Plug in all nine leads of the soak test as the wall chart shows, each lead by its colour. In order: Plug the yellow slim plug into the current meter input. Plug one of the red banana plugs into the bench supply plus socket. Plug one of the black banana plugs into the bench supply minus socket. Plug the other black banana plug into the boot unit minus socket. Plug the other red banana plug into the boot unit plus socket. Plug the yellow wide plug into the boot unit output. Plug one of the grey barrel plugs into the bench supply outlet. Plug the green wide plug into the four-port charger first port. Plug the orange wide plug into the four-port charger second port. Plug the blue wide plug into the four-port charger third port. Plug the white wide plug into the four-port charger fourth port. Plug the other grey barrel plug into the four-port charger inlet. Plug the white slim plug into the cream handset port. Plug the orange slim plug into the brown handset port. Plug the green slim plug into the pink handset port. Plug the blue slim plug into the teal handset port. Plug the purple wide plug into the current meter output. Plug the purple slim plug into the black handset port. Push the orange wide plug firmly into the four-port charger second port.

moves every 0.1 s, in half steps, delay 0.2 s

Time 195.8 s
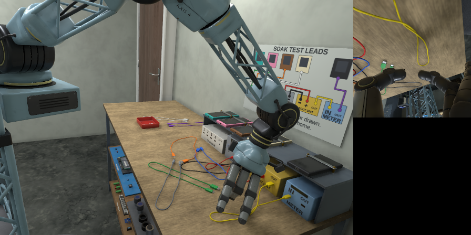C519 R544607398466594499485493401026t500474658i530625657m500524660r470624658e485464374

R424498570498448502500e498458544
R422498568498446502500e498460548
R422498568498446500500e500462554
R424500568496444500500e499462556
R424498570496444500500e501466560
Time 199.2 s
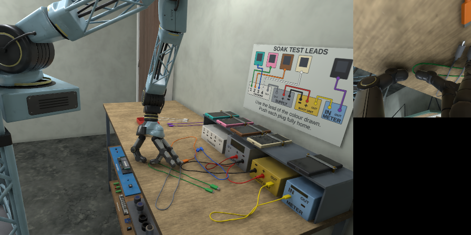C519 R480624455500593463593486465012t500480656i530625657m500516660r470624658e495457429

Rt500503502m500495500
Rt500503502m500495500
Rt500503501m500495500
Rt500503501m500497500
Rt500503501m500495500
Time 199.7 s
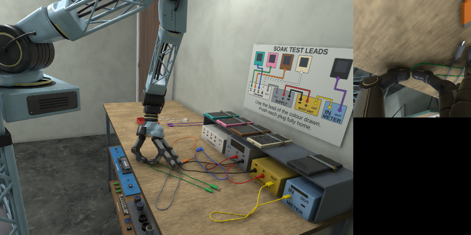C519 R480624455500593463593486465002t500484657i530625657m500509660r470624658e495457429

Rt500503501m500495500
Rt500504501
R500502500t500504501m500500499
R498496500m500500499
R498488500t500504500
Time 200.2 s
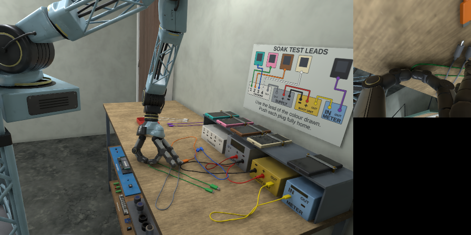C519 R480623455500593463593486465000t500488658i530625657m500507661r470624658e495457429

R492482503t500505500
R485480511500502500500m500498499
R474482520500504500500t500505500m500498499e495490510
R466486527500506500500t500501499i500499501m500496498r500501499e499496516
R455492534500508500500t500501498i500496503m500495497r500499501e502502528
